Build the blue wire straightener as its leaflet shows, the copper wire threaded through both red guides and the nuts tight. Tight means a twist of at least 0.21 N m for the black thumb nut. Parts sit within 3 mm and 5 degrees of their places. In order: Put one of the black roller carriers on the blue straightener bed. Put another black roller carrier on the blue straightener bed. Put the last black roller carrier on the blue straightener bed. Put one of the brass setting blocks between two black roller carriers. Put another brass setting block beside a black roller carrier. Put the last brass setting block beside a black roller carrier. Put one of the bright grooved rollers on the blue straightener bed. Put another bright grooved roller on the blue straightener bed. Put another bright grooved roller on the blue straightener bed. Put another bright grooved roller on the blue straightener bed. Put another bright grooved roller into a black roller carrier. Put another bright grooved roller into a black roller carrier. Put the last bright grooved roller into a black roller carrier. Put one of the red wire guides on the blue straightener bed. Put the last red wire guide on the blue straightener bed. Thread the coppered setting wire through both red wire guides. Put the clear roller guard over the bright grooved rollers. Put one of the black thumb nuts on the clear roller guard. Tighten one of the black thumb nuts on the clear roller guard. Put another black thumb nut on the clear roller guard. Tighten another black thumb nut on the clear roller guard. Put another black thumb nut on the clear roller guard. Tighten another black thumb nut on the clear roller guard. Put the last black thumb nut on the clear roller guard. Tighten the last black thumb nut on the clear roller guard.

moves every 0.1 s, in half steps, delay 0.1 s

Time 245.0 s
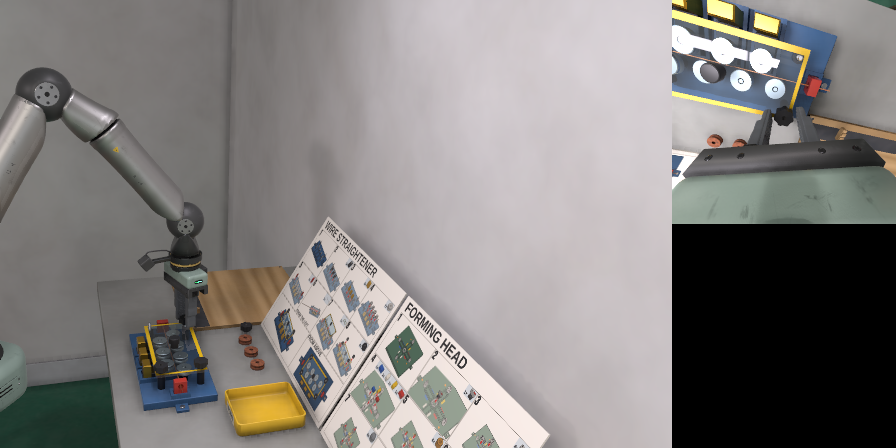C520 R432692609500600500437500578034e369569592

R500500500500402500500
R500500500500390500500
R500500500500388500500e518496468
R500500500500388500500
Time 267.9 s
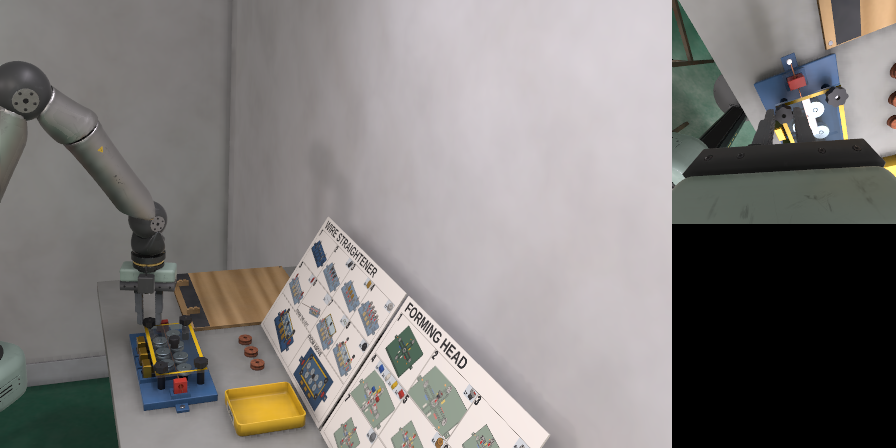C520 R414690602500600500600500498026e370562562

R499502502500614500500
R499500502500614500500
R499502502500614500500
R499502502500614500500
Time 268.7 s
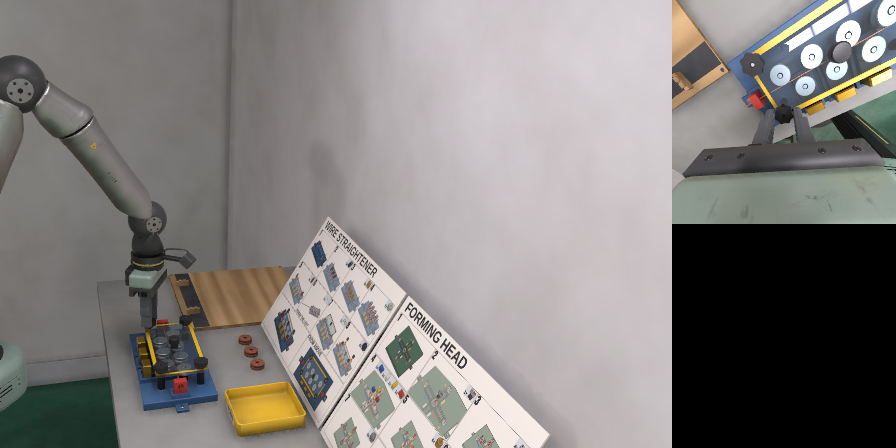C520 R414690602500600500482500402026e365561571

R502502501500612500500
R502502501500614500500
R502502501500614500500
R502502501500612500500
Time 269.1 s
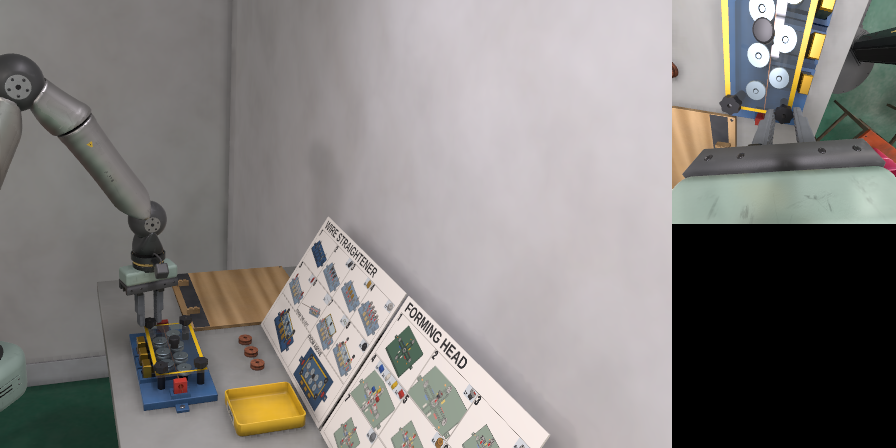C520 R414690602500600500413500451026e363561575

R502502501500612500500e495502511
R502502501500614500500
R502502501500614500500
R500502500500606500500
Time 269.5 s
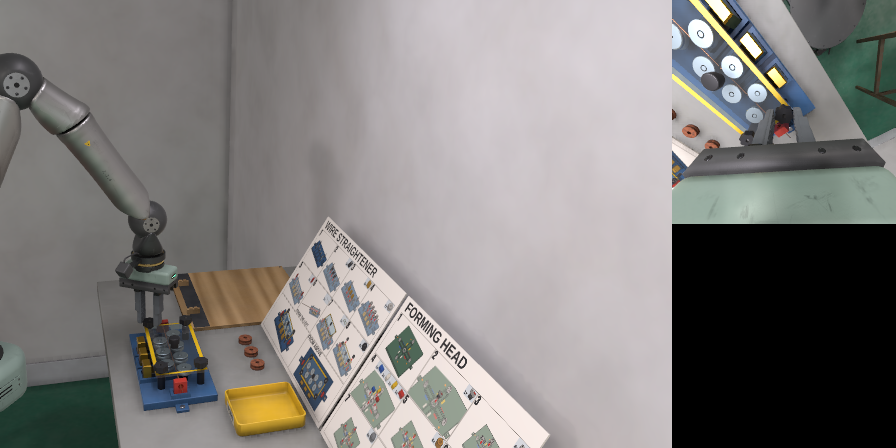C520 R414690602500600500406500535026e361562578

R500502500500566500500
hold
hold
hold
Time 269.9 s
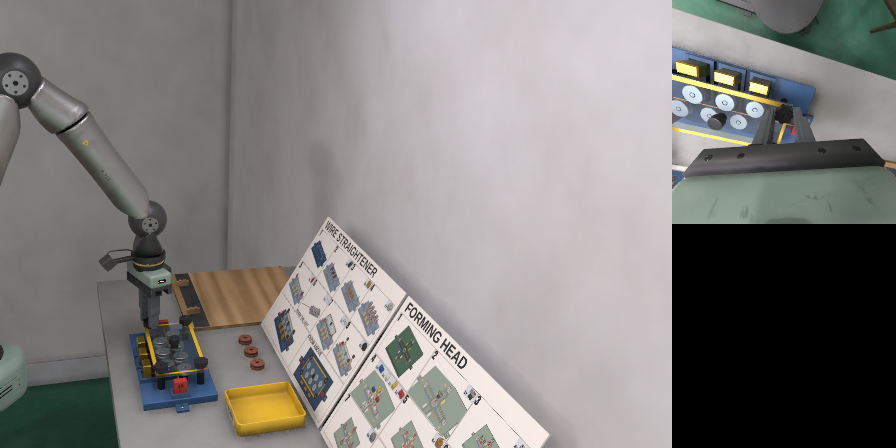C520 R414690602500600500435500576026e360562580

R500502500500500500515
R500502500500500500508
hold
hold
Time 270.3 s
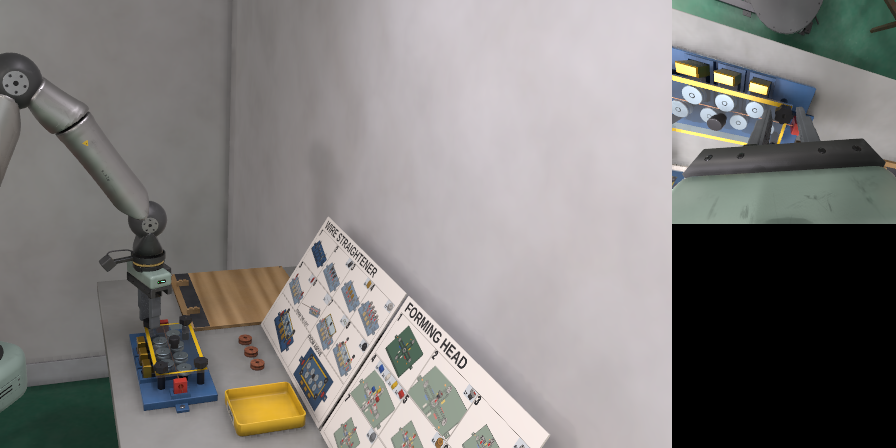C520 R414690602500600500435500576034e360562580

R500498500500476500500
R502498501500432500500
R502500501500402500500
R500500500500394500500
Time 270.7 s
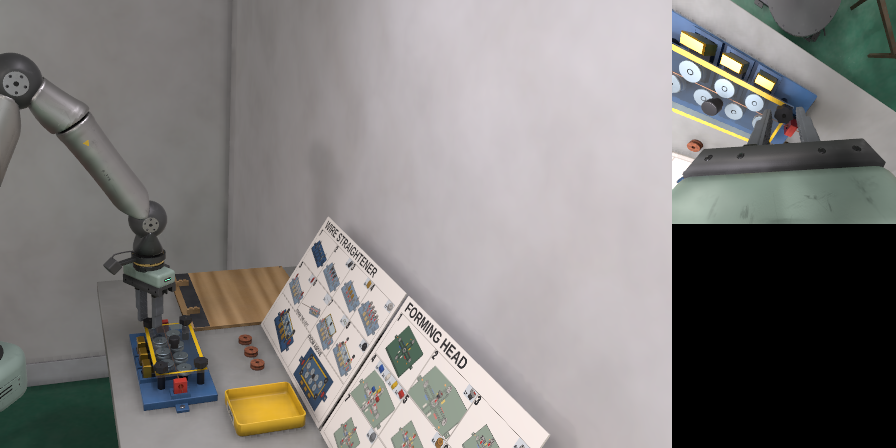C520 R414690602500600500413501549034e360562579

R500500500500394500500
R500500500502392501500e513498479
R500500500500392500500
R500500500500394500500
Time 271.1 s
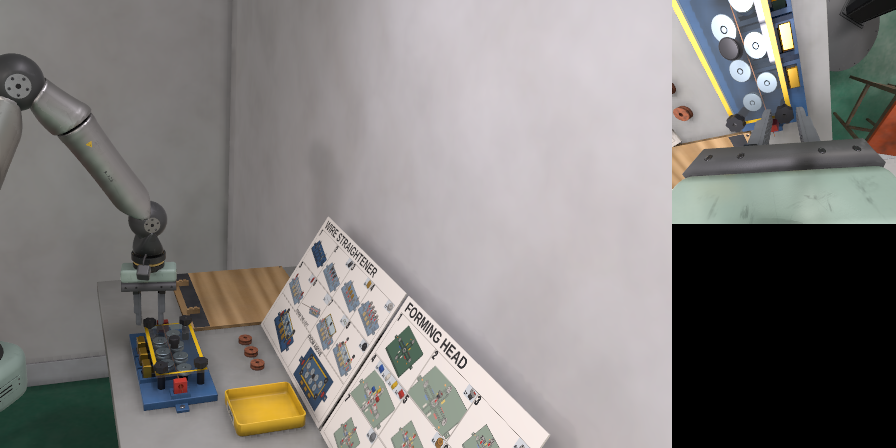C520 R414690602500600500405500469034e363561576

R499500502500394500500
R500500500500394500500
R498500499500394500500
R498500499499394502500e513502479
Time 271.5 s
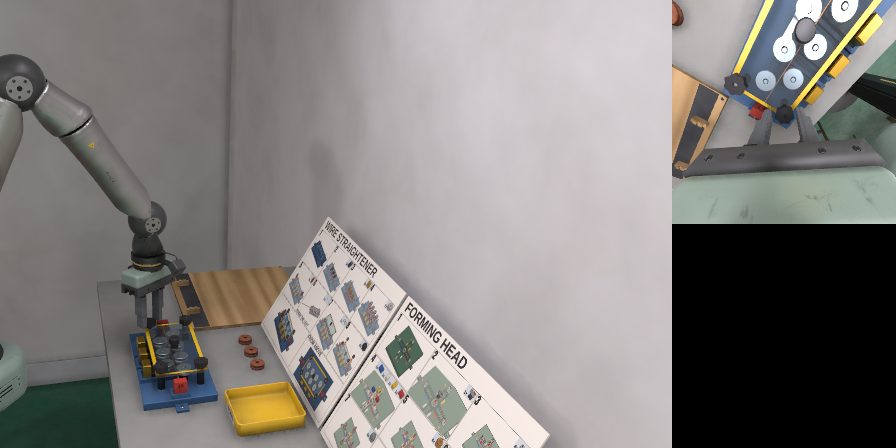C520 R414690602500600500458500409034e364561573

R500500500499394502500
R500500500500394500500
R500500500500392500500
R500500500500394500500
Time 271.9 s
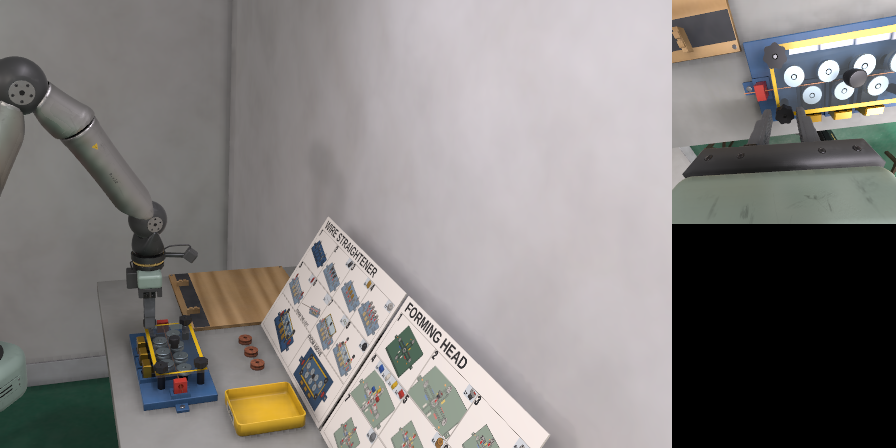C520 R413690602500600500538500408034e367562569

R500500500500394500500
R498500499500392500500
R501500498500394500500e516504476
R501502498500394500500
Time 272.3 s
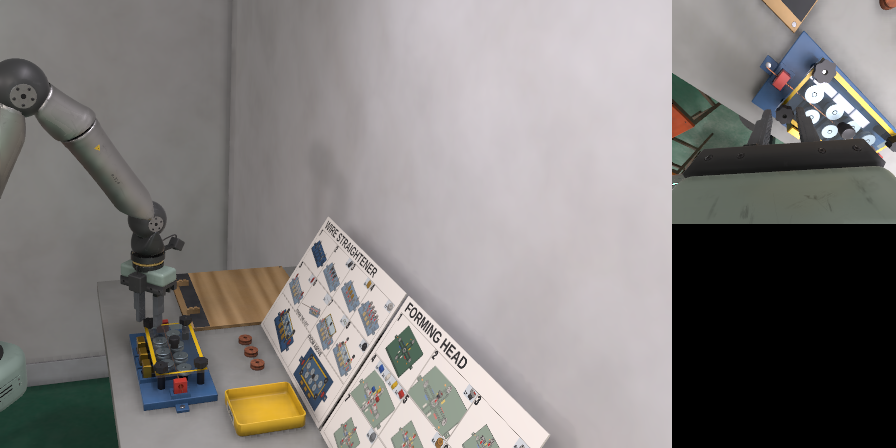C520 R413690602500600500594500466034e368562565

R500500500500394500500
R500500500500394500500
R502500501500394500500
R500500500500394500500
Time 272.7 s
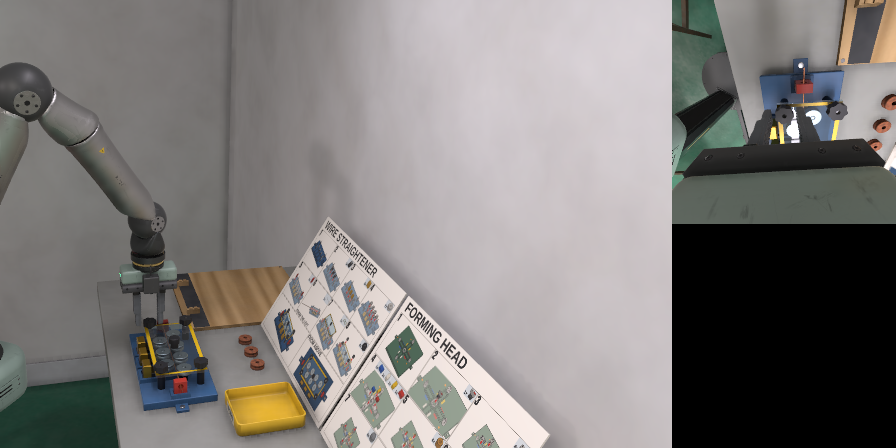C520 R414690602500600500589500546034e372563560

R500500500500394500500
R501500498500392500500e522512468
R503500499500418500478
R500500500500462500500
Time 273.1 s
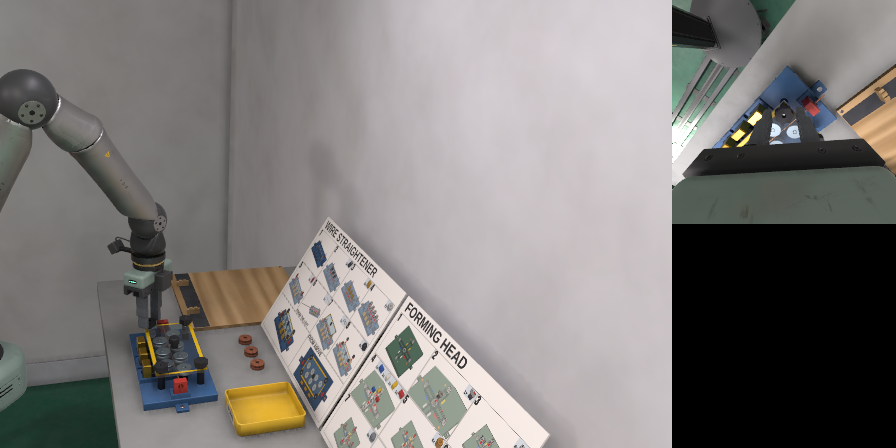C520 R414690602500600500528500596034e376564555

hold
hold
R498500499500514500494
R498500499500538500500
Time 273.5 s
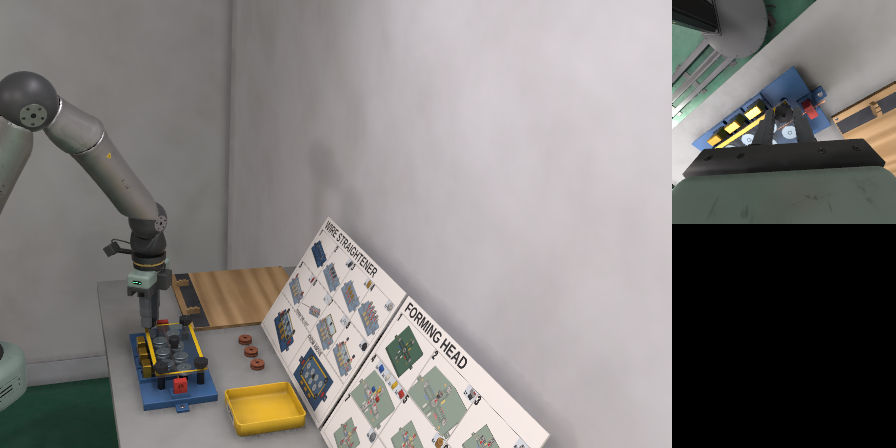C520 R414690602500600500520500598027e377565553

R498500499499566502500
R497500501499592502500
R497500501500608500500
R497500501500612500500
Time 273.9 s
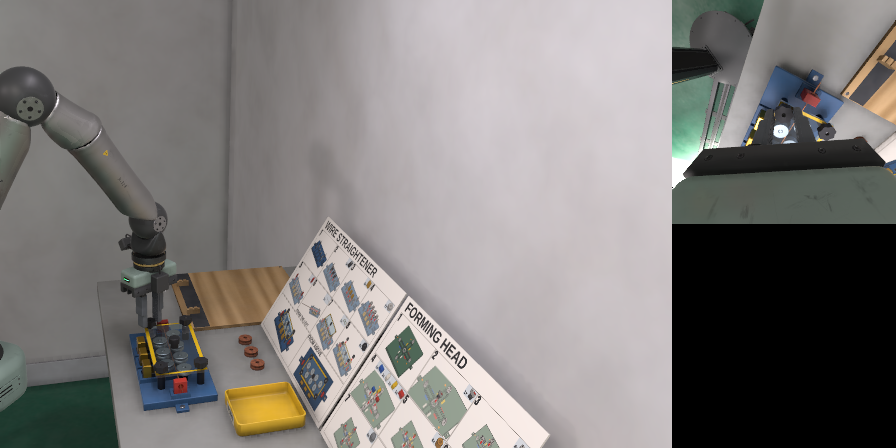C520 R414690602500600500570500572027e374564557

R497500501500612500500
R498500504500610500500
R498500504500612500500
R498500504500612500500e491498516
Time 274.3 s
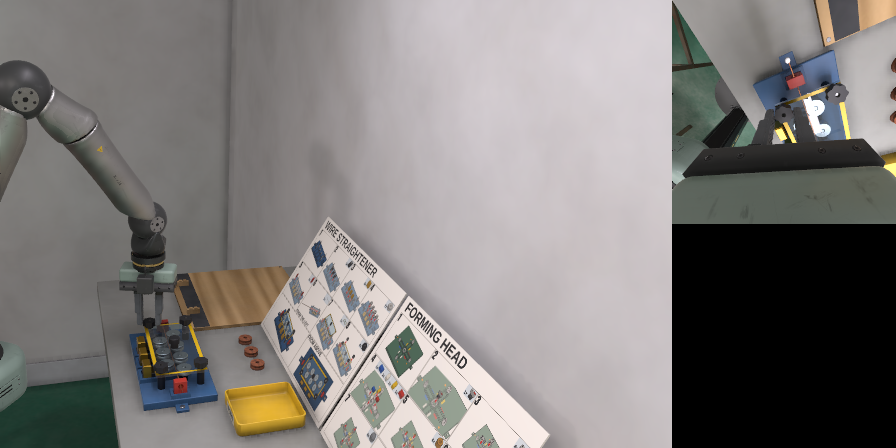C520 R414690602500600500600500494027e370562563

R498502504500612500500
R500502504500612500500
R501502503500612500500
R501500503501612498500
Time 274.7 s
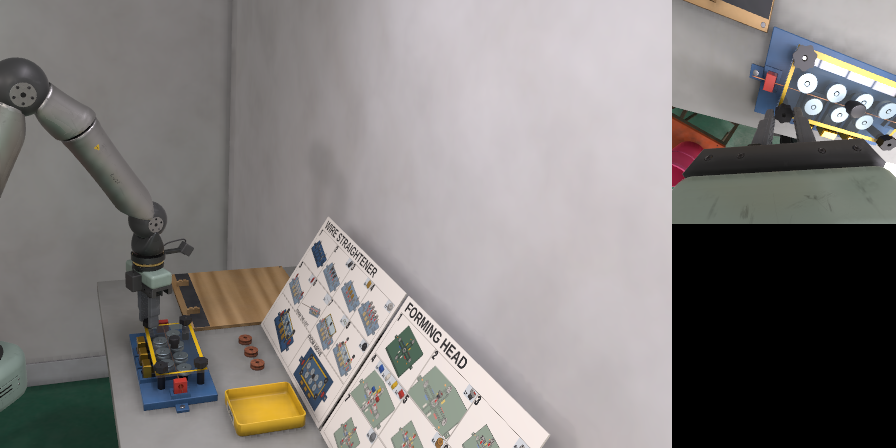C520 R413690602499600500560500420027e368562567

R503500503501612498500
R503502503500612500500
R504502502500610500500
R504502502500610500500
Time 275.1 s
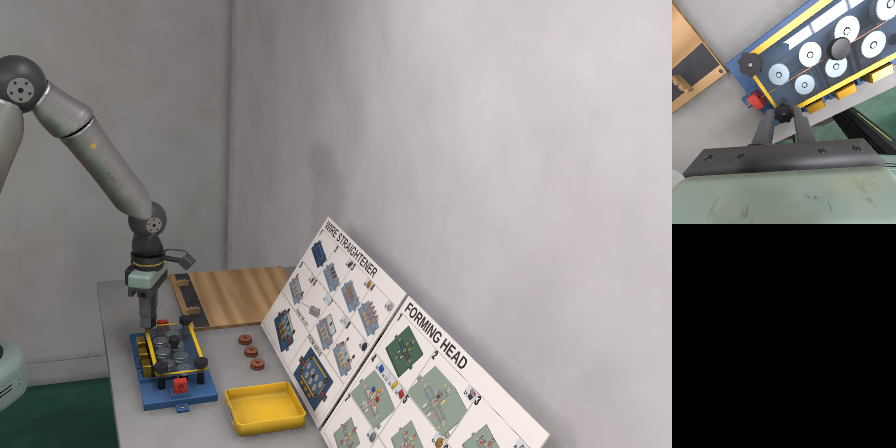C520 R413690602499600500479500402027e366561571

R504502502499612497500e494500510
R502502501498612499500
R503502499500612500500
R503502499500612500500
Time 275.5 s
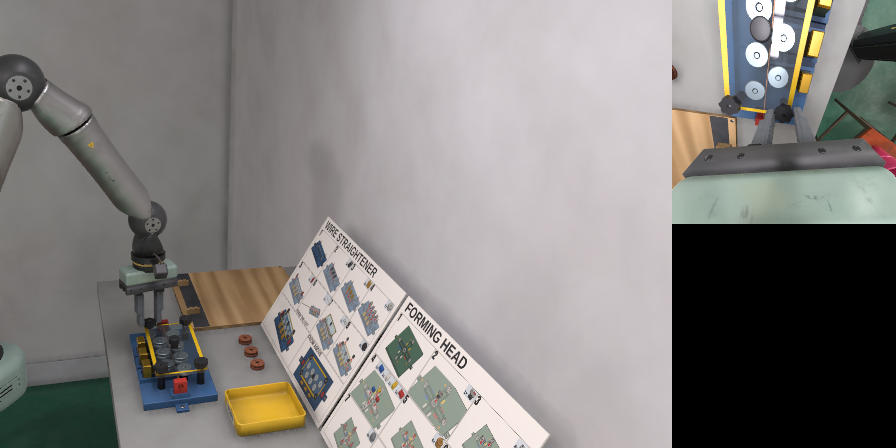C520 R413690603500600500412500452027e364561574

R503502499500610500500
R501502498500610500500
R501502498498612499500
R501502498498612499500
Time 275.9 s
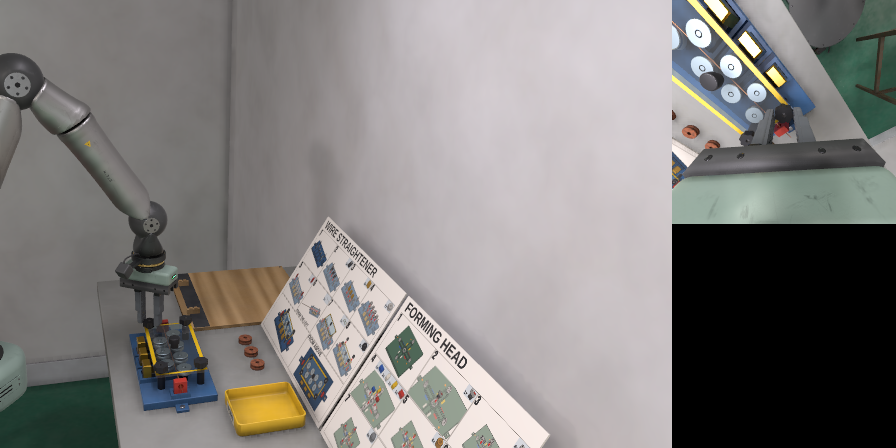C520 R414690603500600500407500536027e362562578

R499502497500586500500
R499502497500540500500
hold
hold
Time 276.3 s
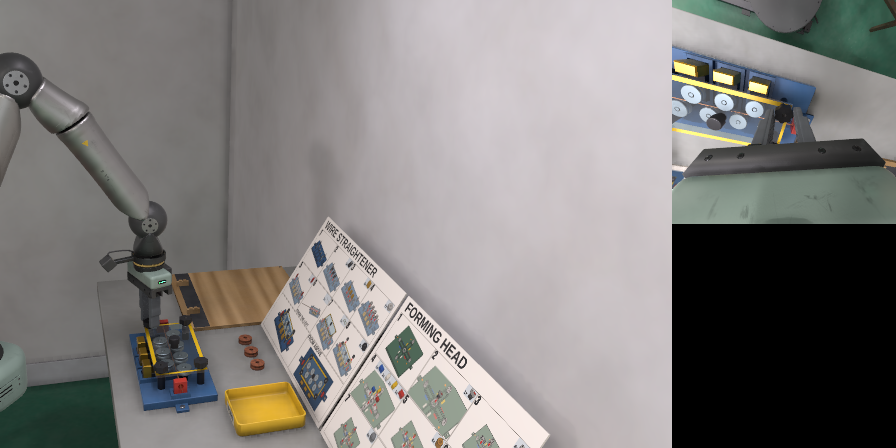C520 R414690602500600500435500576027e360562581

R499502497500498500515
R499502497500498500507
R500500500498492499500
R499500502498454499500
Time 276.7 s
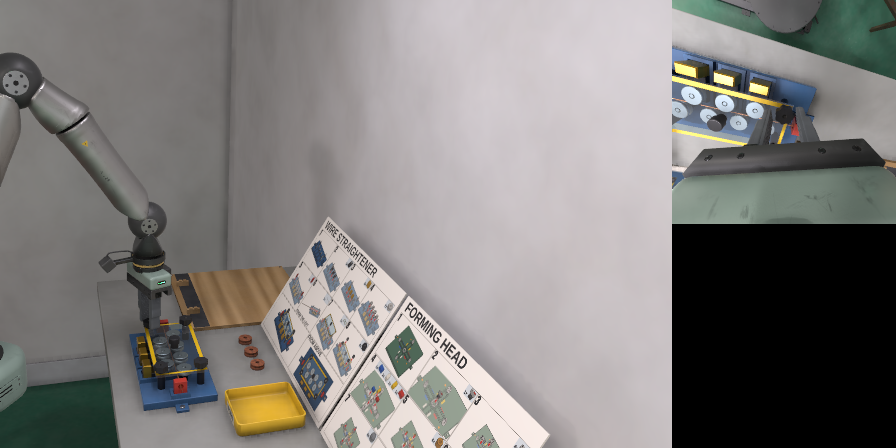C520 R414690602500600500435500576034e360562581

R499500502500412500500
R502500501499394502500e514498478
R502500501500392500500
R500498500502392501500
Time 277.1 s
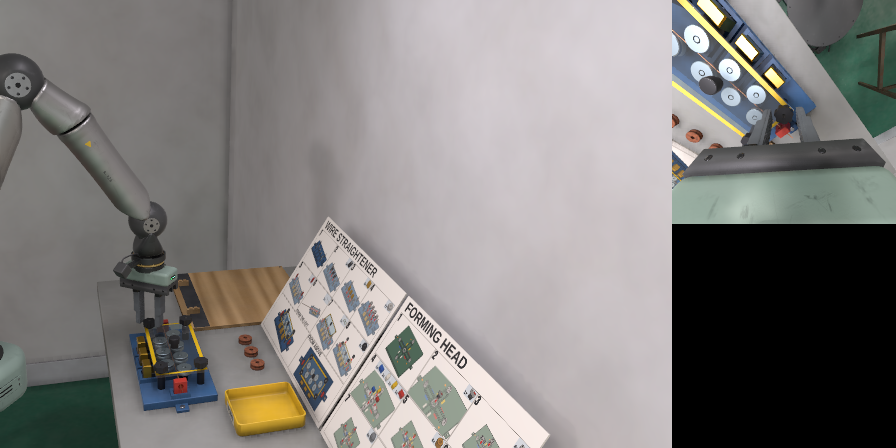C520 R414690603500600500402500520034e362562578

R498498499500392500500
R500500500500392500500
R500500500500392500500
R500500500500392500500
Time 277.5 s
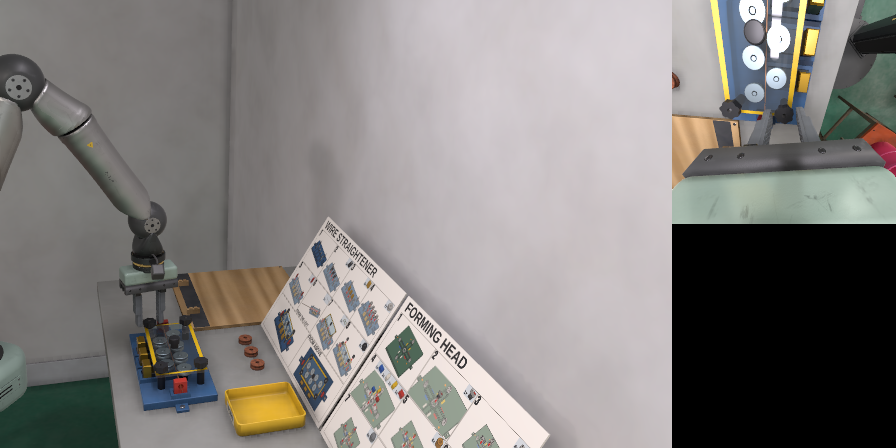C520 R414690602500600500420500440034e363561574

R500500500500392500500
R500500500499392502500
R500500500499394502500e515500480
R500500500500394500500
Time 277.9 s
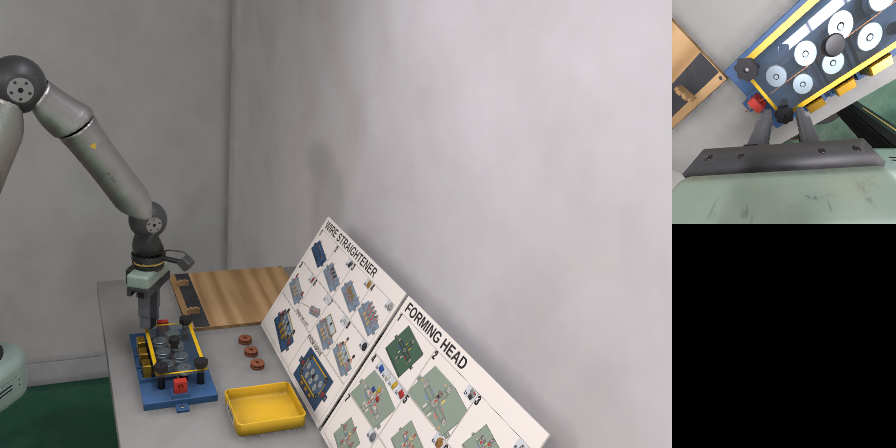C520 R414690603500600500491500400034e365562571

R498500499500392500500
R497502501500392500500
R501502498500392500500
R501500498500392500500
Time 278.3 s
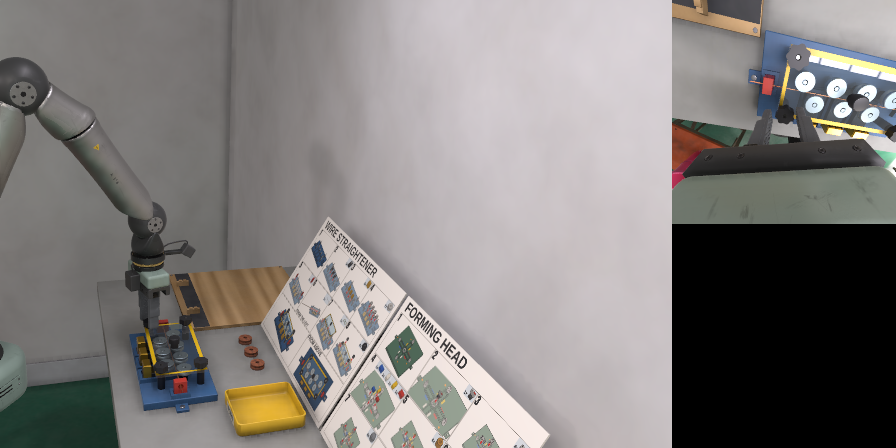C520 R413690603500600500559500419034e368562568

R500500500500392500500
R500500500499392502500e516504476
R501500498499394502500
R501500498500394500500
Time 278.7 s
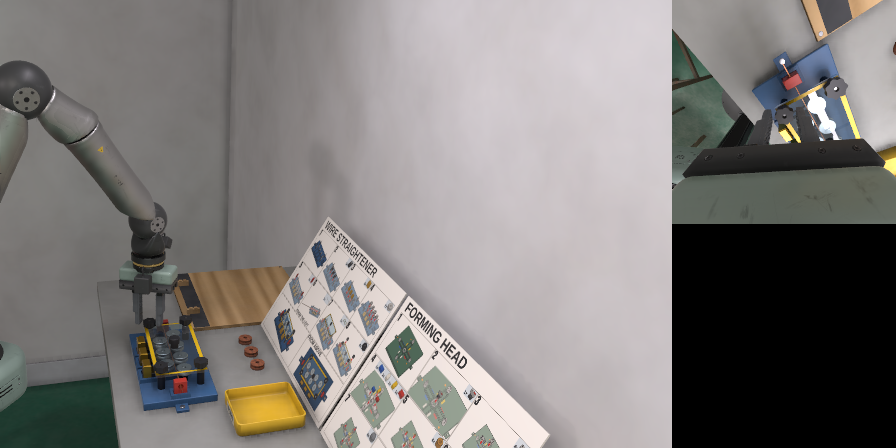C520 R414690602500600499600500500034e370562563

R499500502500392500500
R500500500500392500500
R501500498502392501500e518508468
R500500500502392501500
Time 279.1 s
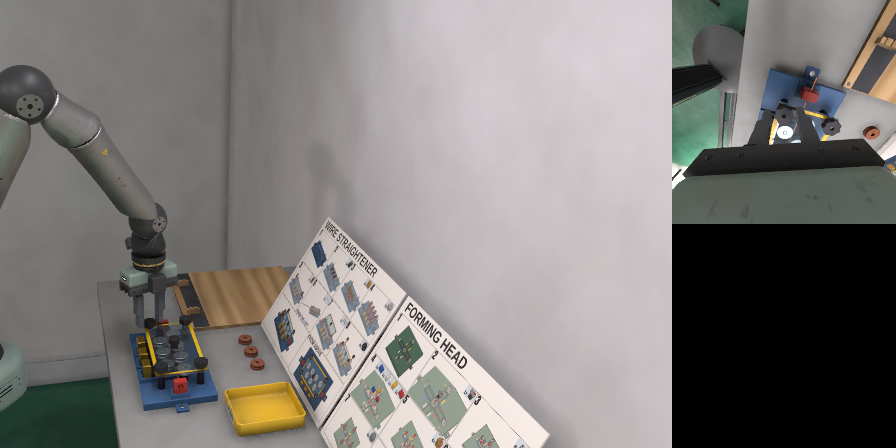C520 R414690602500600499567500575034e373563559

R502500501500392500500
R502500501500392500500
R500500500500402500478
R500500500500440500500e514510476
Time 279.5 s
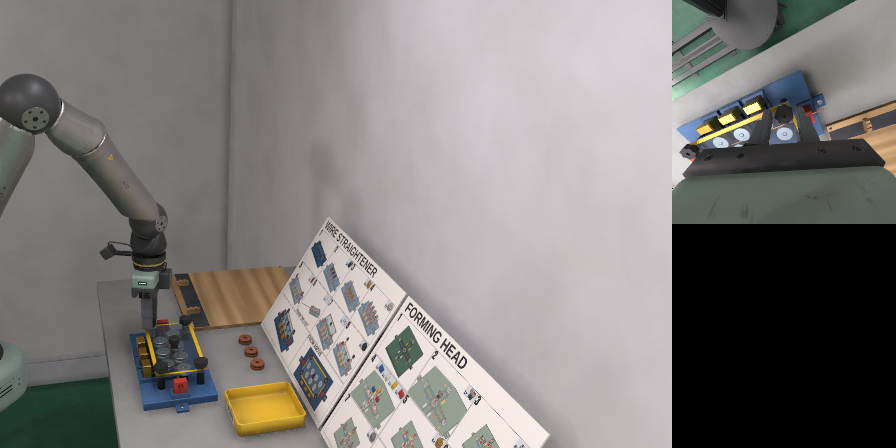C520 R414690602500600500490500600034e378566552

R498500499500480500500
hold
R500500500500504500495
R500500500500524500500
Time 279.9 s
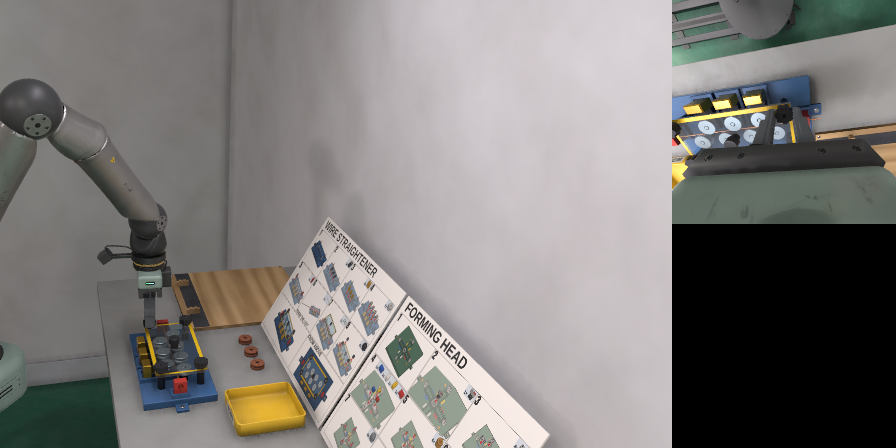C520 R414690602500600500473500596025e380567549

R500500500500550500500
R500500500500580500500
R500500500500602500500
R498500499500610500500
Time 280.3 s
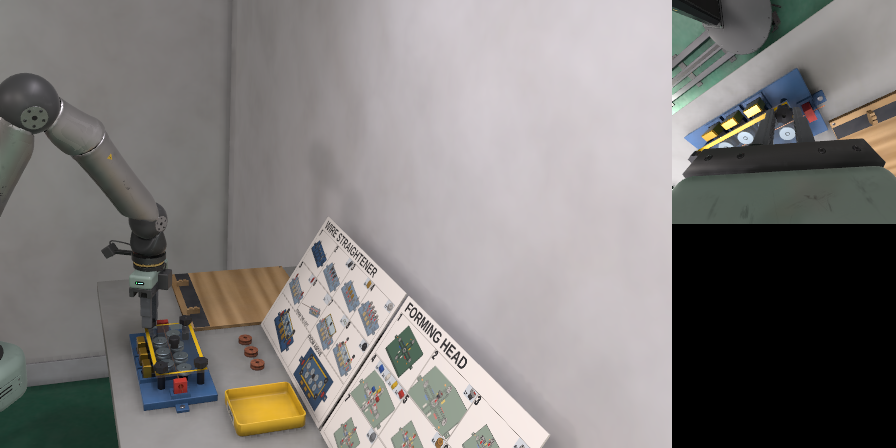C520 R414690602500600500510500600025e377566552

R498500499500612500500
R498500499500612500500
R498500499500612500500
R499500502498610499500
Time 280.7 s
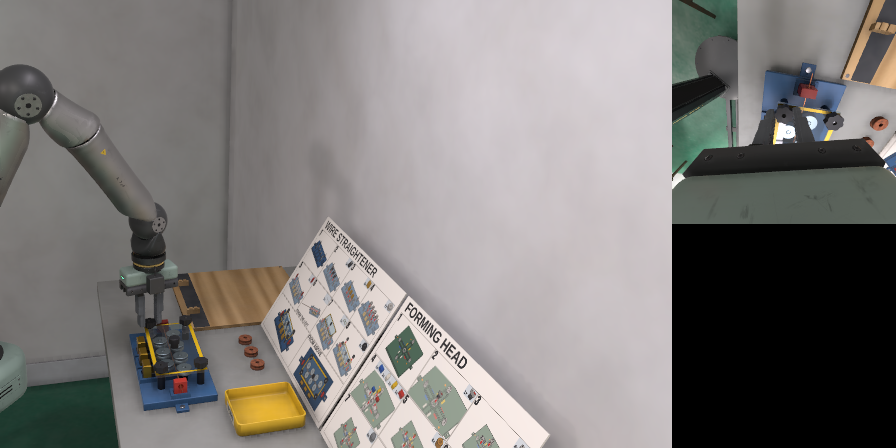C520 R414690602500600500588500548025e373563559

R499500502498610499500
R499500502500612500500e491496516
R499500502500612500500
R499500502500612500500
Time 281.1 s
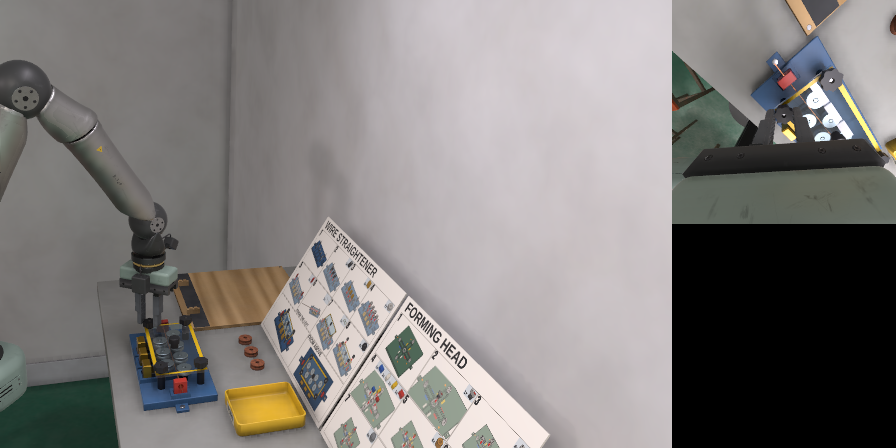C520 R414690602500600500594500465025e370562564

R499500502500612500500
R499500502500612500500
R501500503500612500500
R501500503500612500500
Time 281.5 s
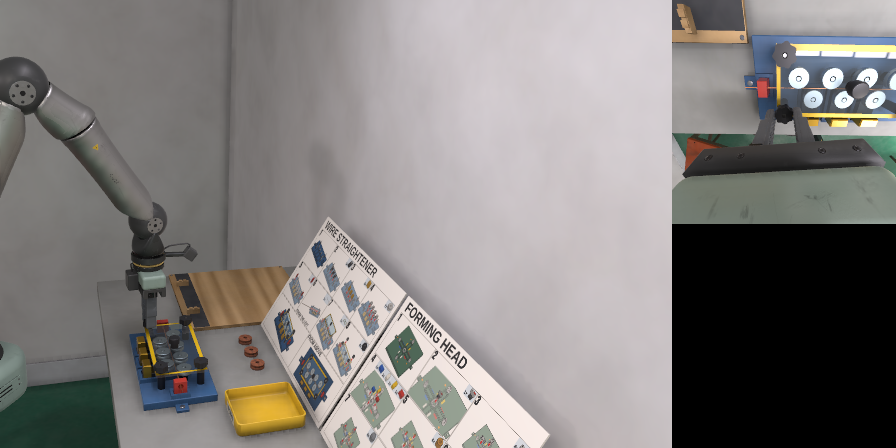C520 R413690602500600500533500406025e367562568

R501502503500612500500
R501500503500612500500
R502500501500612500500e495500511
R502500501500612500500
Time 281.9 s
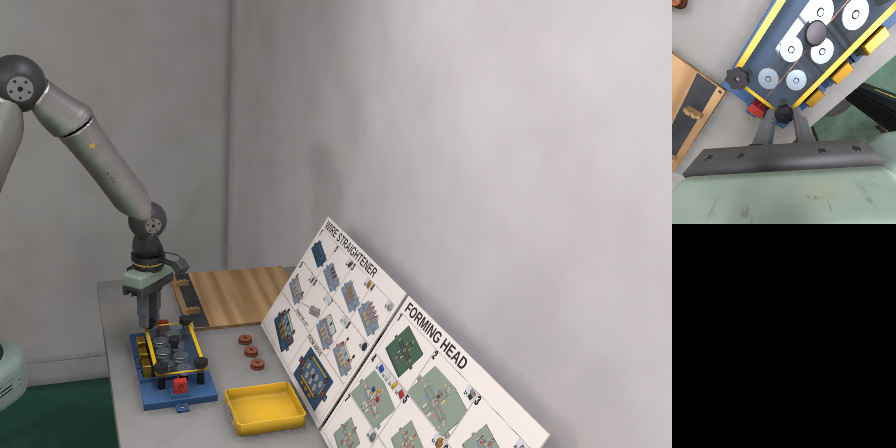C520 R414690602500600500450500414025e365561572

R502502501500610500500
R502502501498612499500
R502502501500612500500
R502502501500612500500
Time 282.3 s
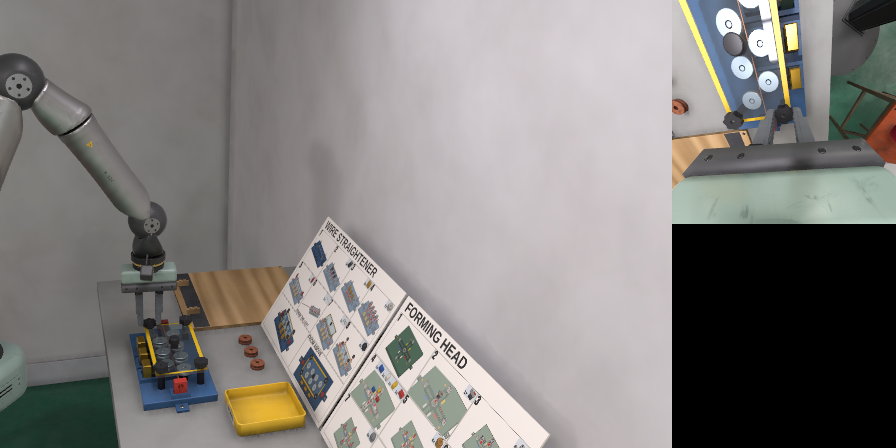C520 R414690602500600500402500482025e363561576

R502502501500612500500
R501502498500612500500e493502512
R501502498500604500500
R500500500500564500500
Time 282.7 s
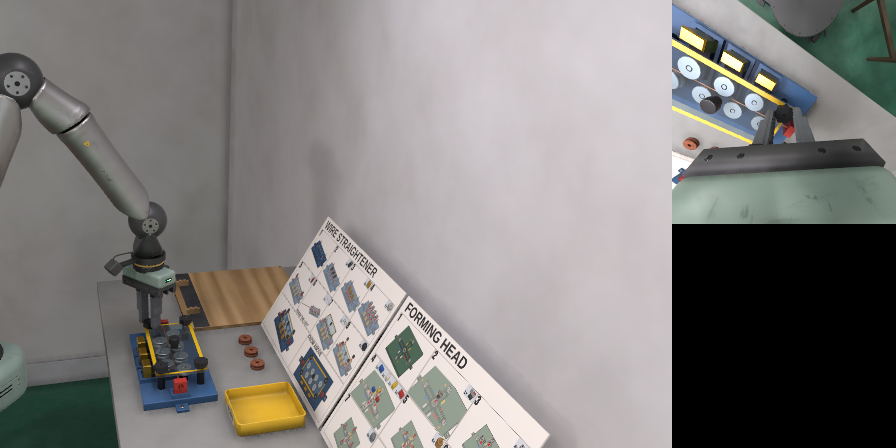C520 R414690602500600500422500563025e361562579

hold
hold
R500500500500500500500
R500500500500500500515
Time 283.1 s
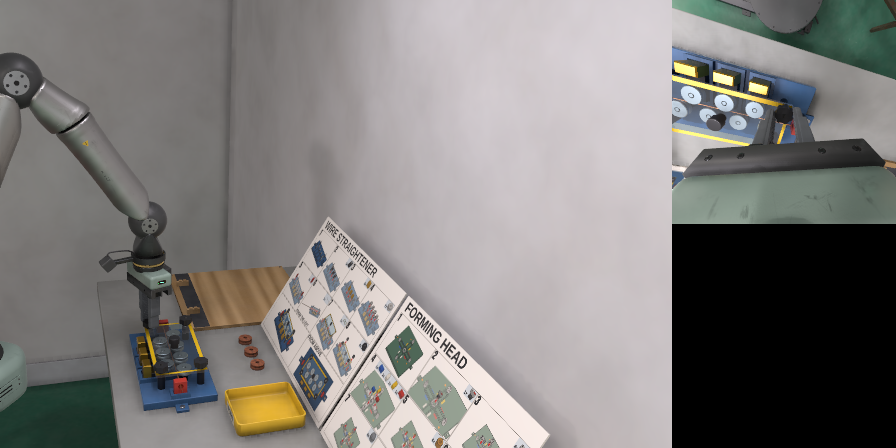C520 R414690602500600500435500576025e360562581

R500500500500500500509
hold
hold
R500500500500492500500
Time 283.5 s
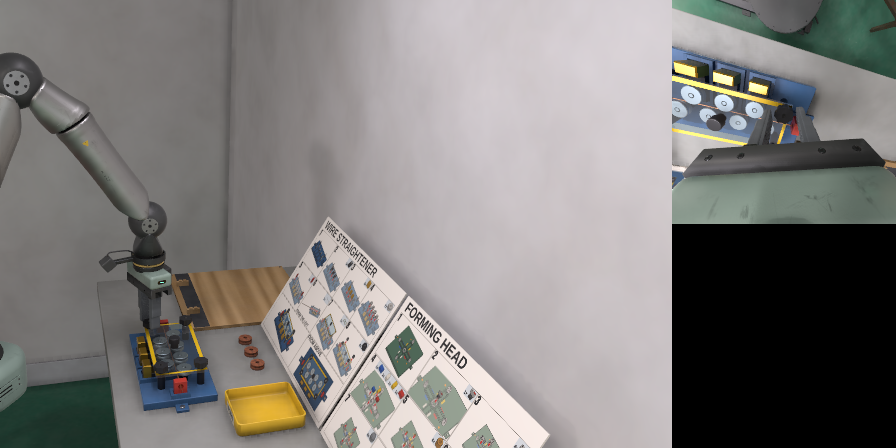C520 R414690602500600500435500576034e360562581

R500502500500452500500
R500500500500410500500
R500500500500392500500
R500500500500390500500
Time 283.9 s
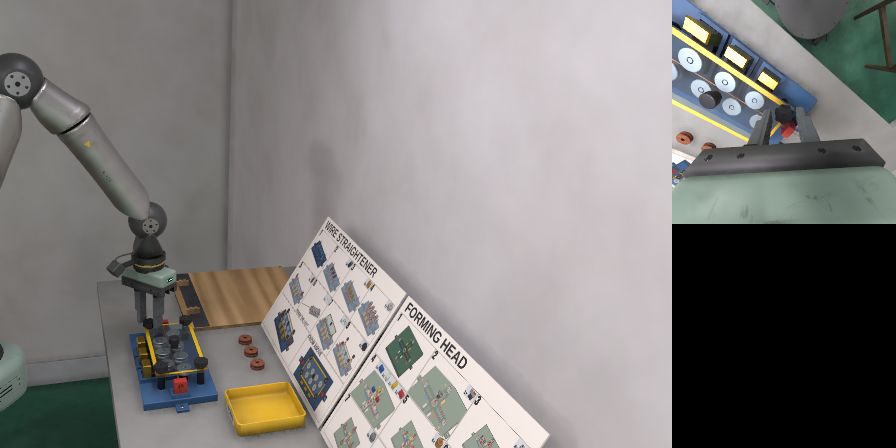C520 R414690602500600500408500538034e361562579

R500500500500390500500
R500500500500390500500e513500479
R500500500500390500500
R500500500500390500500
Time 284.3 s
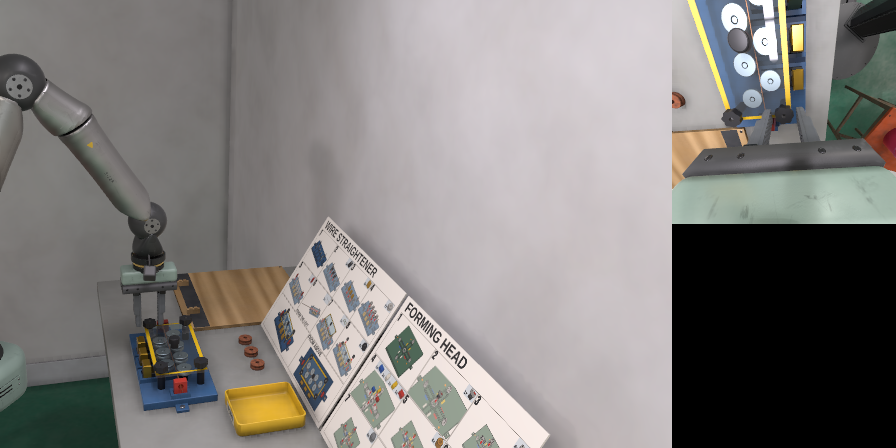C520 R414691602500600500410500456034e363562575

R499500502500390500500
R500500500500390500500
R500500500499390502500
R498500499499390502500
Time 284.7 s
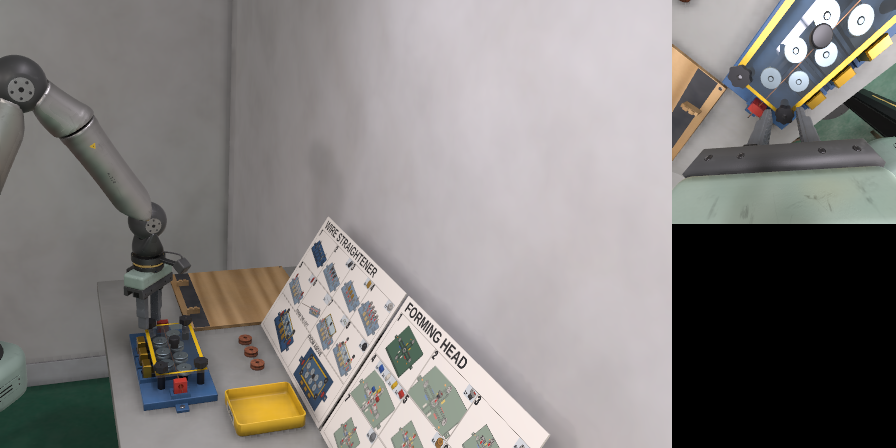C520 R414691602500600500475500403034e365562572

R500500500500388500500
R498500499500390500500e512502477
R500500500500390500500
R501500498500390500500
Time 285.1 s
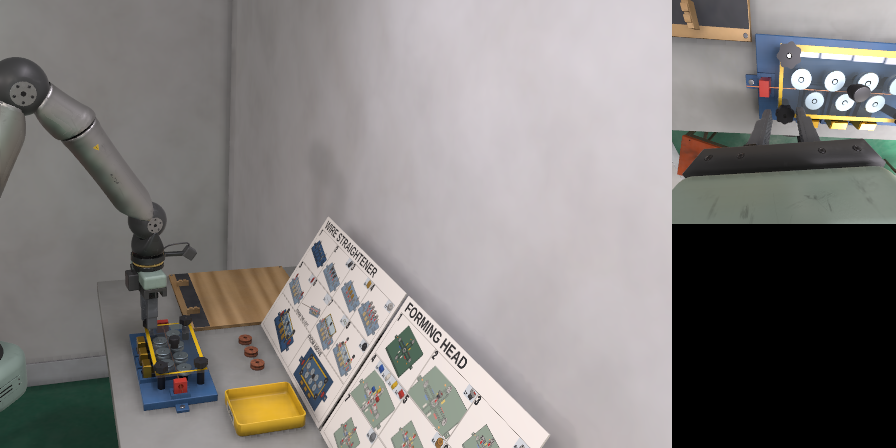C520 R413691602500600500557500418034e367562568

R500500500500390500500
R500500500499388502500
R501500498499390502500
R501500498500390500500
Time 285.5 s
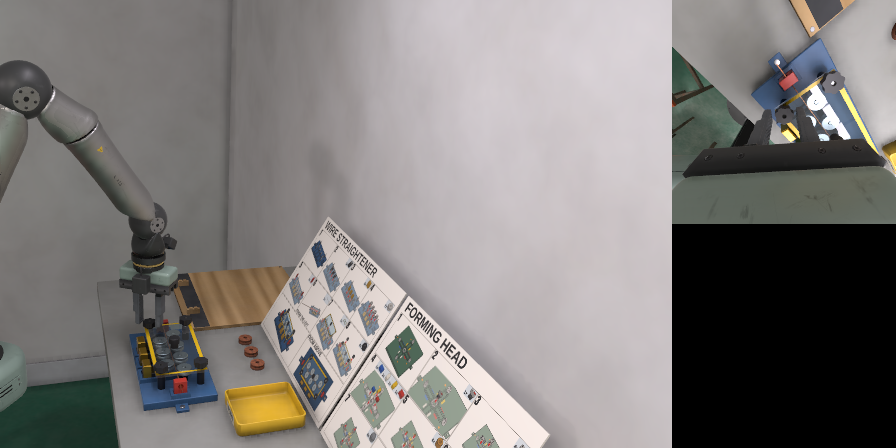C520 R414690602500600499599500489034e370562564

R500500500502390501500e516504472
R500500500502398501478
R501500498500438500500
R500500500500478500500
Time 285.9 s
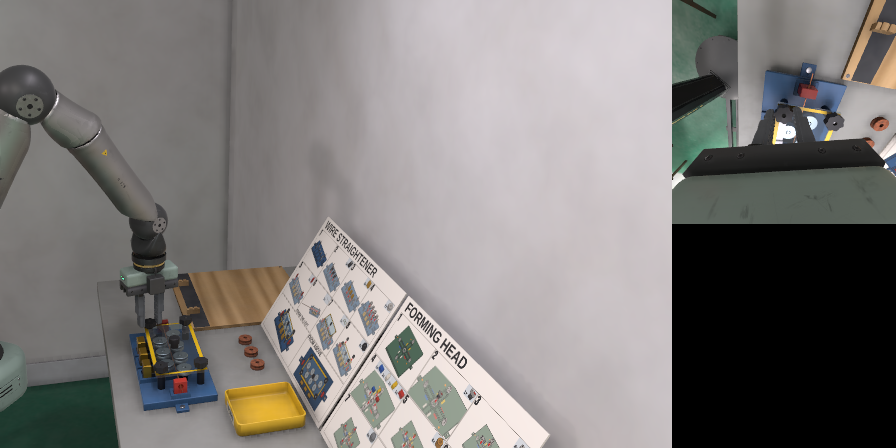C520 R414690602499600500582500558026e373563559

hold
R500500500500504500495
R499500502500524500500
R499500502500548500500
